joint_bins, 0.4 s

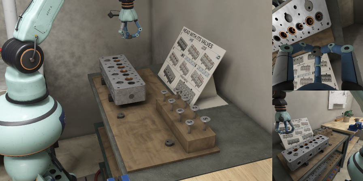R joints -33 30 80 -2 66 -4, 475 302 240, 0 1 -100, 80 60 0, 25, tips 0 -22 132, 14 9 129, -19 12 132. Torso joints 313. Base. Camera 147 -1128 681, 21 86 -45, 97 -26 -4

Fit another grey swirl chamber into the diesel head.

128 111 142 128 132 69 18 128 128 128 128 128 128 128 128 128 128 128 128 128
